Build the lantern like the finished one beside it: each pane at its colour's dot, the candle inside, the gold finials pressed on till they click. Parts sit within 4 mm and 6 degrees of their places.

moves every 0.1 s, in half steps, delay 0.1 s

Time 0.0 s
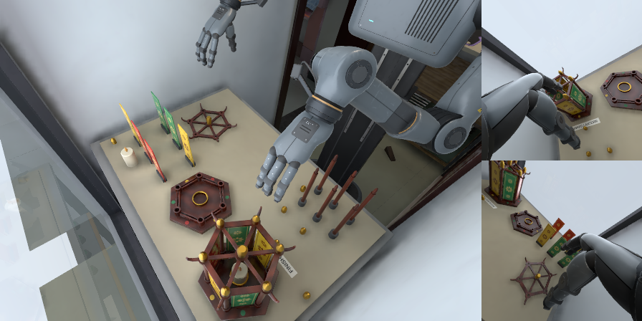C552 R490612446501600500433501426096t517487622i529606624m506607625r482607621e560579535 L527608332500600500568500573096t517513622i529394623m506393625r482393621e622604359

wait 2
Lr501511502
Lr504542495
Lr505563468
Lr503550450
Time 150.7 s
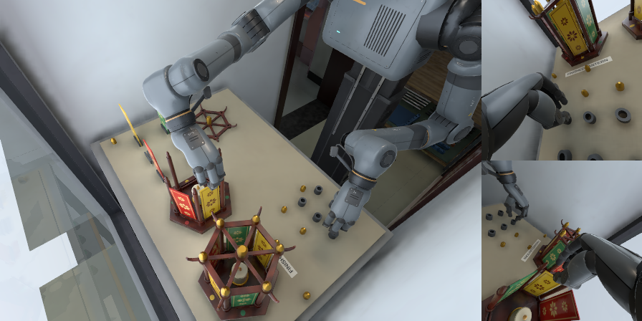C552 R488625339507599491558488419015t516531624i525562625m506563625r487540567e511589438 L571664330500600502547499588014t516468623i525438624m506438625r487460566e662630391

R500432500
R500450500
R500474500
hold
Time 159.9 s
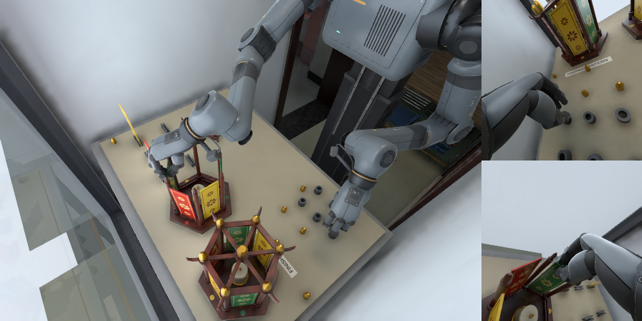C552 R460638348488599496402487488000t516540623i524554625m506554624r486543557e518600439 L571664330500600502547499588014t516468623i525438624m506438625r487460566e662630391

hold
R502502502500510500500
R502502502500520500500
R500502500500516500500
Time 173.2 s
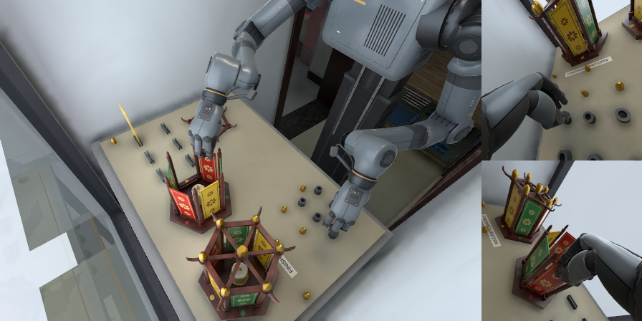C552 R485638366495599487458486410000t517539623i524552625m506553624r486543556e514614480 L571664330500600502547499588014t516468623i525438624m506438625r487460566e662630391

R500500500
hold
Rt504519492i499489495m500492496
Rt501506498i500496499m500497499
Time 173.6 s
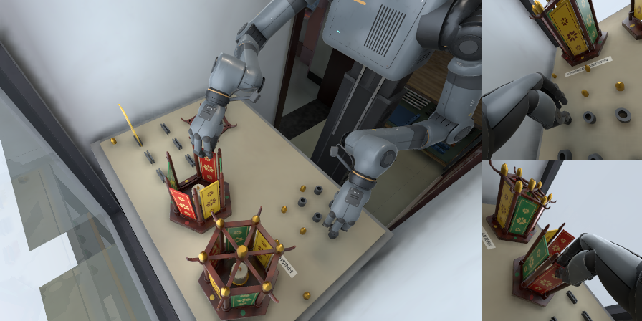C552 R485638366494599488452486413000t516539623i524552625m506554625r486543556e515615479 L571664330500600502547499588014t516468623i525438624m506438625r487460566e662630391

Rt500499500i500501500m500501500
Rt500499500i500501500m500501500
Rt500499500i500502500m500502500
Rt500498500i500502500m500502500
Rt501495500i501507500m500506500r500499502
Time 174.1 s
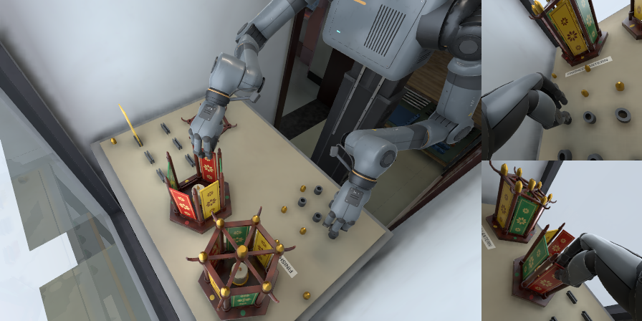C552 R485638366494599488452486413002t516537623i524554625m506556625r486543556e515615479 L571664330500600502547499588014t516468623i525438624m506438625r487460566e662630391

Rt501493500i501508500m500506500r500499505
Rt501496500r500499505
Rr500499505
Rr500499505
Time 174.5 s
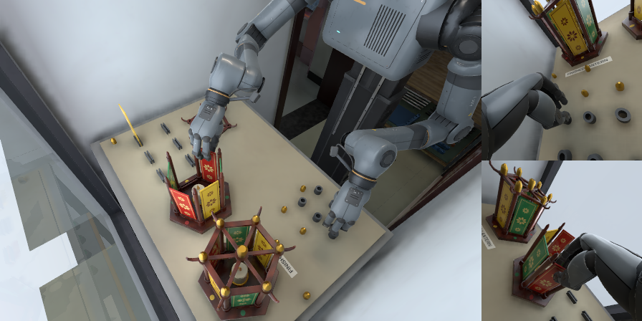C552 R485638366494599488452486413015t517531623i525562625m506562625r487542560e515615479 L571664330500600502547499588014t516468623i525438624m506438625r487460566e662630391

Rr500499504
Rr500499503
hold
hold
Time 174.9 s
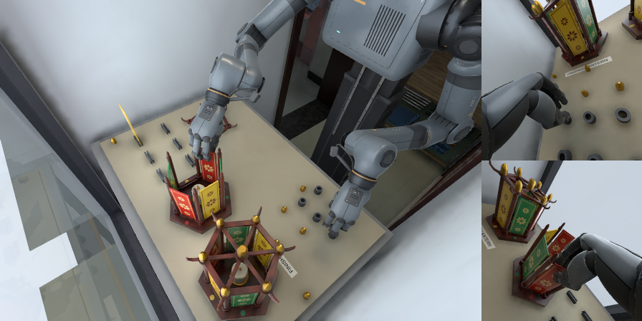C552 R485638366494599488452486413015t517531623i525562625m506562625r487540566e515615479 L571664330500600502547499588014t516468623i525438624m506438625r487460566e662630391

R500484500
R500466500
R500448500
R500440500
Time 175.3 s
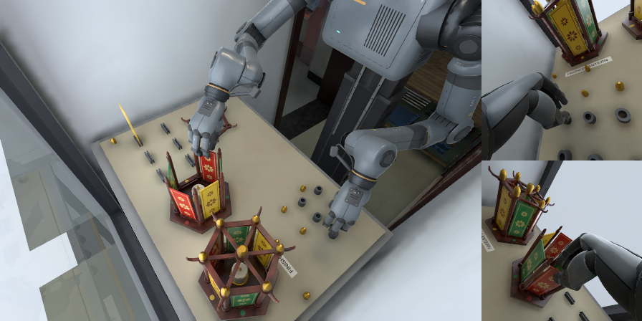C552 R485633366494599487452486413015t517531623i525562625m506562625r487540566e514614479 L571664330500600502547499588014t516468623i525438624m506438625r487460566e662630391

R500446500
R500462500
R500480500
hold
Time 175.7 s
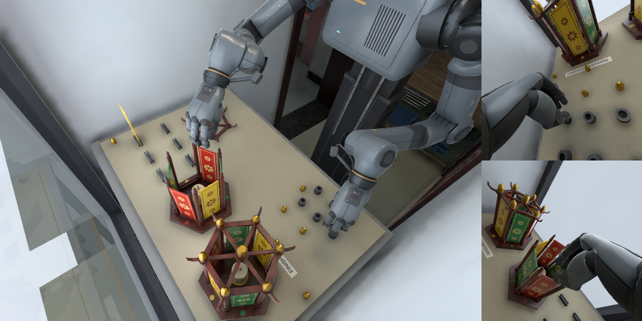C552 R485623366494599488452486413015t517531623i525562625m506562625r487540566e512611477 L571664330500600502547499588014t516468623i525438624m506438625r487460566e662630391

hold
hold
R494500501
R474492504498504502500
R438480508497508507500e499498492
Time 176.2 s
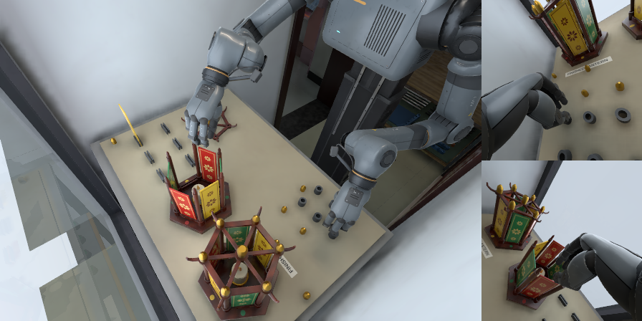C552 R484623366494599488452486414015t517531623i525562625m506562625r487540566e511611476 L571664330500600502547499588014t516468623i525438624m506438625r487460566e662630391

R400470518497514509500e501502484
R366466534498518511500e503500479
R344468553498522511500e502498475
R336478575499526506500e504500473
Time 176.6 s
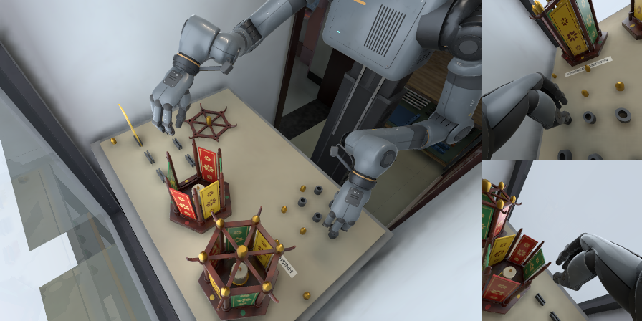C552 R459616371486598487443481420015t517531623i525562625m506562625r487540566e511610473 L571664330500600502547499588014t516468623i525438624m506438625r487460566e662630391

R339498596500526502500e503500471
R355522608504524497500e506500473
R380544610505522493500e506500475
R411560601505516491500e507502479
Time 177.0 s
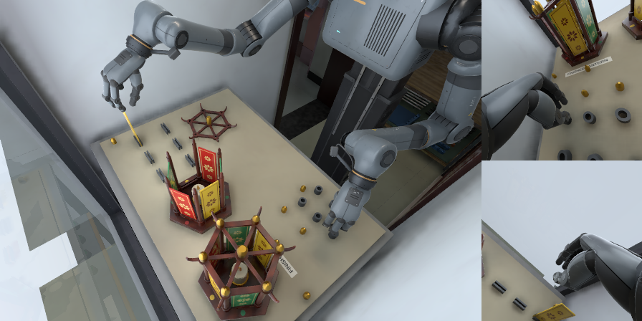C552 R426617392485598490429482431015t517531623i525562625m506562625r487540566e512610467 L571664330500600502547499588014t516468623i525438624m506438625r487460566e662630391

R439566587504512489500e507502483
R464562565504508489500e506502485
R480546542503506493500e504502489
R493524521e503502495
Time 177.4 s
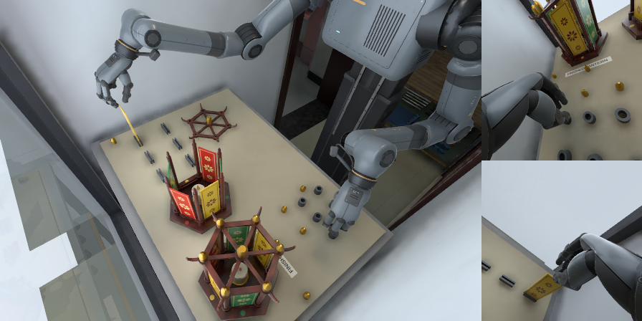C552 R414631409493600493423490437015t517531623i525562625m506562625r487540566e513610463 L571664330500600502547499588014t516468623i525438624m506438625r487460566e662630391

R499508508e502502498
R500500502500500500500
hold
hold
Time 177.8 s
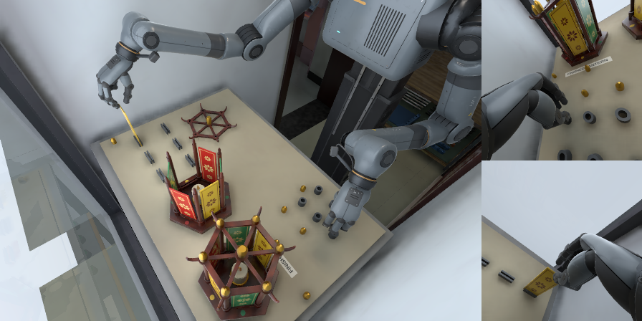C552 R414633411493600494422491437015t517531623i525562625m506562625r487540566e513610463 L571664330500600502547499588014t516468623i525438624m506438625r487460566e662630391

R500518498
R497536496500502500500
R497542496
R500538498
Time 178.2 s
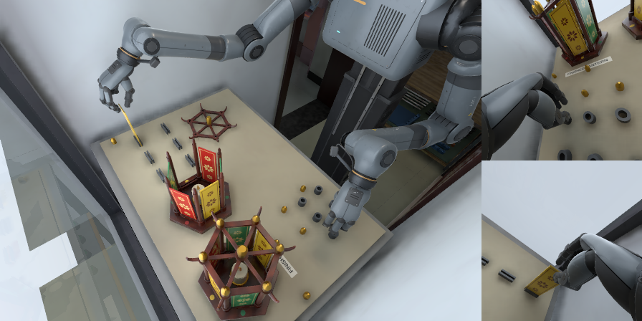C552 R413638410494600494422491438015t517531623i525562625m506562625r487540566e514610463 L571664330500600502547499588014t516468623i525438624m506438625r487460566e662630391

R500524500
hold
hold
Rt500502501i500496500m500496500
Rt500504501i499494500m500494500
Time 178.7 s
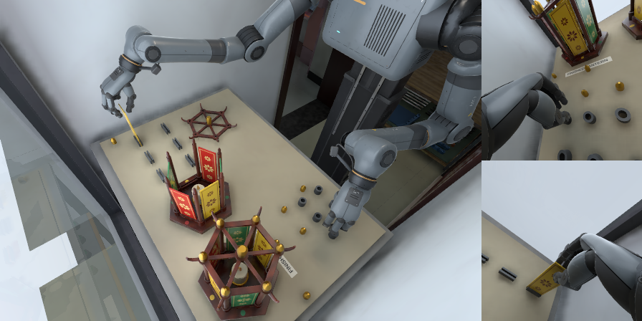C552 R413642410493600494422491438015t517531623i525562625m506562625r487540566e514611463 L571664330500600502547499588014t516468623i525438624m506438625r487460566e662630391

Rt500505500i499494499m500494499
Rt500506499i499493499m500494499
Rt500506500i499494500m500494500
hold
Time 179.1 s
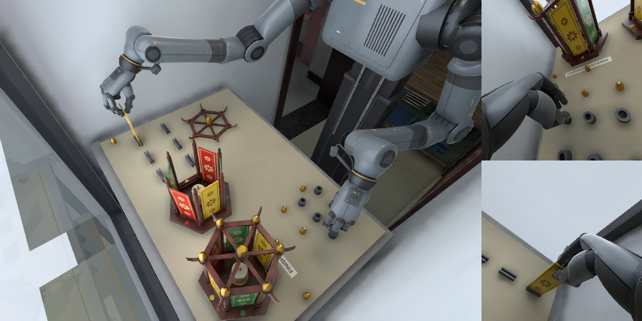C552 R413642410493600494422491438002t517536624i524555625m506555624r487540566e514611463 L571664330500600502547499588014t516468623i525438624m506438625r487460566e662630391

Rt500504499i500498499m500499499
Rt502514494i500494496m500495496r500501498
Rt503523489i499490494m500491493r500500497
Rt503524489i499488495m500489494r500500497
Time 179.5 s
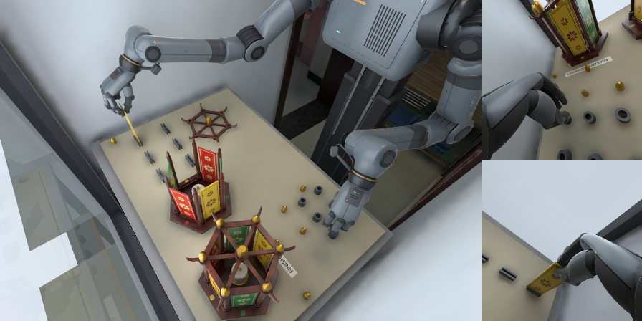C552 R413642410493600494422491438000t517539623i524554624m506553624r487541565e514611463 L571664330500600502547499588014t516468623i525438624m506438625r487460566e662630391

Ri499487495r500500497
R502496500r500500497
R500492500m500489494r500500497
R500478500r500500497
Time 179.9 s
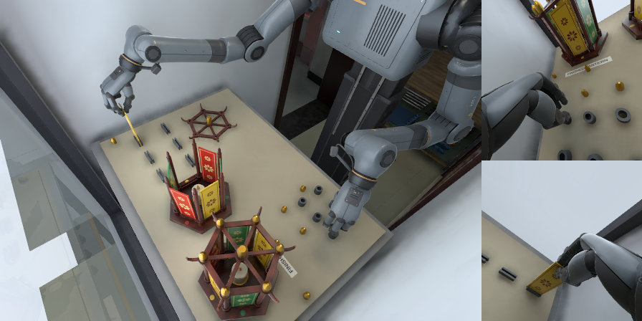C552 R413641410493600494422491438000t517539623i524553624m506553624r487540561e514611463 L571664330500600502547499588014t516468623i525438624m506438625r487460566e662630391

R500462500
R502458500500494500500r500501498
R504464497500484500500
R513468490500474500500
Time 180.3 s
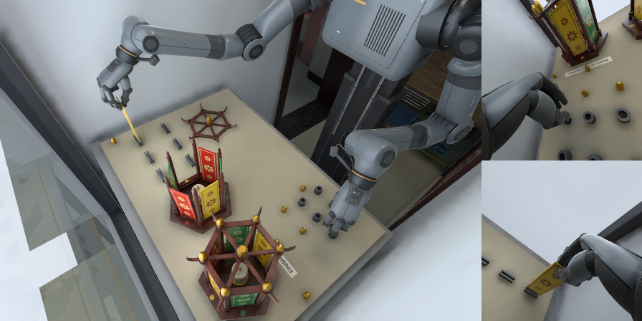C552 R413634410494600494424491435000t517539623i524553624m506553624r487541558e513610463 L571664330500600502547499588014t516468623i525438624m506438625r487460566e662630391

R522470484498466500500r500501498
R533476477498464500500
R540484469498462500500
R545490463500462500500
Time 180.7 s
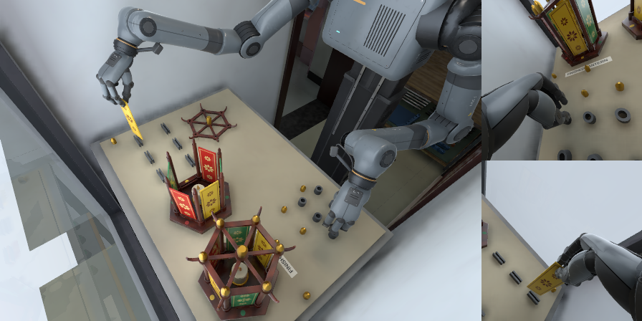C552 R419628406495599491443490419000t517539623i524553624m506553624r487542556e511608464 L571664330500600502547499588014t516468623i525438624m506438625r487460566e662630391

R547490462500462500500
R549492462498462498500
R547492462498462498500
R547492462500462500500
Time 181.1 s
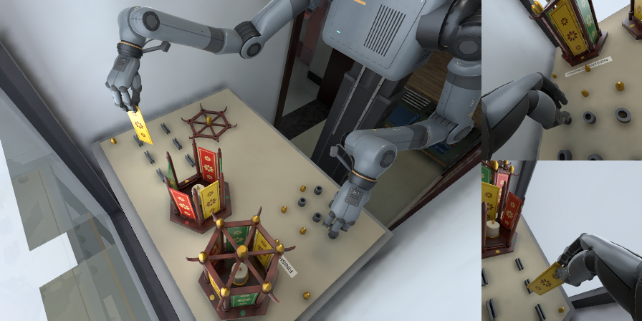C552 R428627399497599490465490407000t517539623i524553624m506553624r486542556e511608463 L571664330500600502547499588014t516468623i525438624m506438625r487460566e662630391

R547492464500462500500
R547492464498462498500
R547492462498464498500
R547492462500462498500
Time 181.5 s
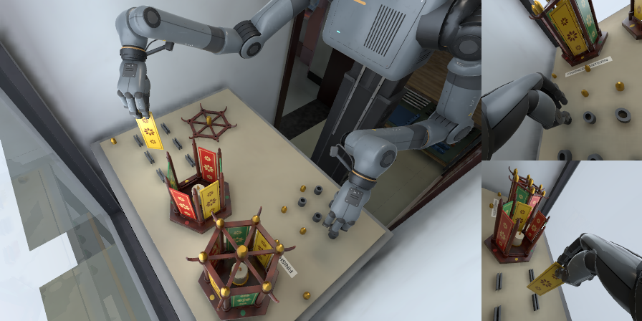C552 R440625390501599489497489401000t517539623i524553624m506553624r486542556e511606460 L571664330500600502547499588014t516468623i525438624m506438625r487460566e662630391

R547494462500462498500
R547492462498462498500
R547494462500462498500
R547492462500464500500
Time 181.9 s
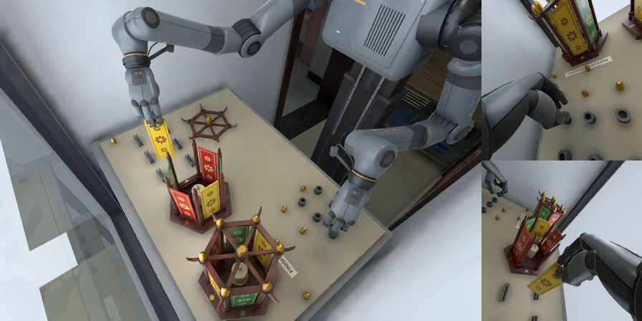C552 R450624381505599489525488404000t517539623i524553624m506553624r486542556e510603455 L571664330500600502547499588014t516468623i525438624m506438625r487460566e662630391

R545492463500464500500
R545490463500462498500
R545490463500464498500
R539506467500472498500
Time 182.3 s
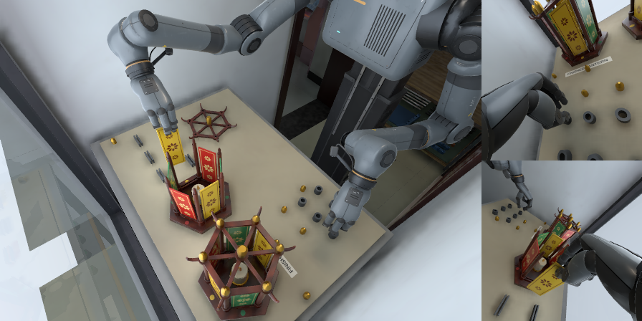C552 R461622373509599491551488415000t517539623i524553624m506553624r486542556e509597449 L571664330500600502547499588014t516468623i525438624m506438625r487460566e662630391

R534524470498482498500
R525536476498490500500
R516538483500496500500e504504499
R507526491e499502504
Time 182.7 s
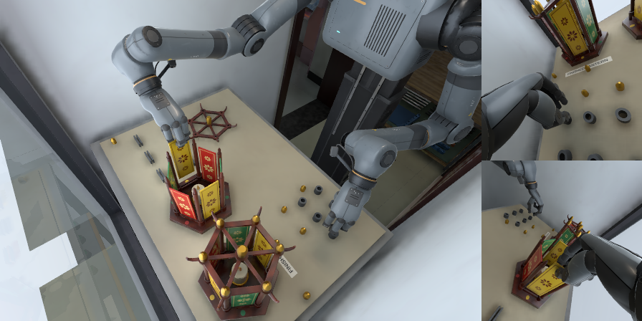C552 R467627367510599491561487422000t517539623i524553624m506553624r486542556e510595444 L571664330500600502547499588014t516468623i525438624m506438625r487460566e662630391

hold
R500502500
R500502500
Ri499486494m500490495r500501500
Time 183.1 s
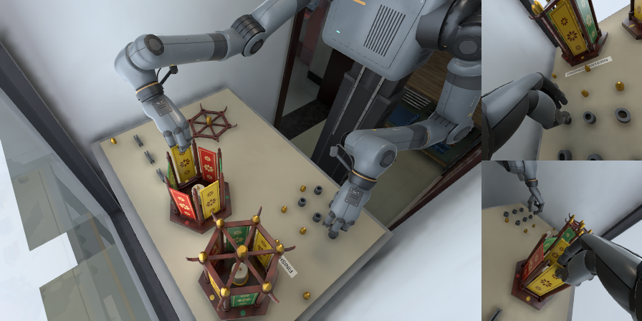C552 R468630366510599492561487422000t517539623i524553624m506553624r486542556e510595445 L571664330500600502547499588014t516468623i525438624m506438625r487460566e662630391

hold
hold
R500500500500498502500
R502504500498496502500
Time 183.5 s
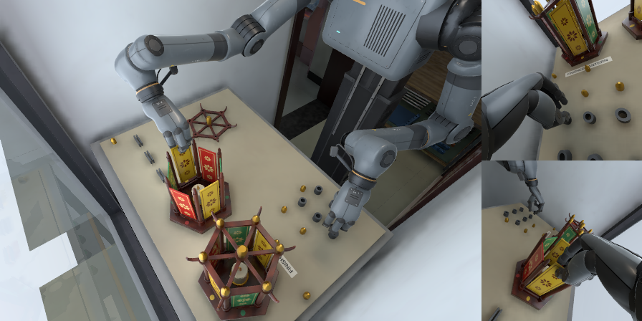C552 R468630366510599491561487422000t517539623i524553624m506553624r486543556e510595445 L571664330500600502547499588014t516468623i525438624m506438625r487460566e662630391

R502508500498496502500
R502512500
R500512500
R500510500
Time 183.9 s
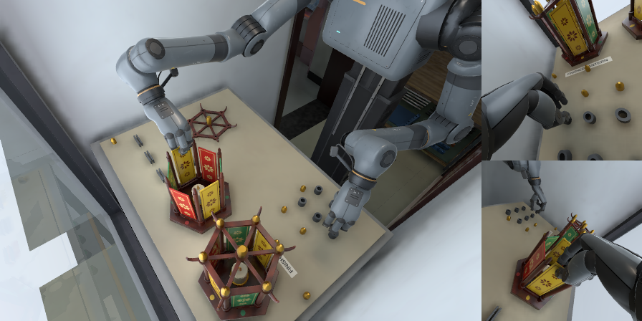C552 R468632366509599491563487424000t517539623i524553624m506553624r486543556e510596445 L571664330500600502547499588014t516468623i525438624m506438625r487460566e662630391

R500506500
hold
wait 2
R502502500
R502506500
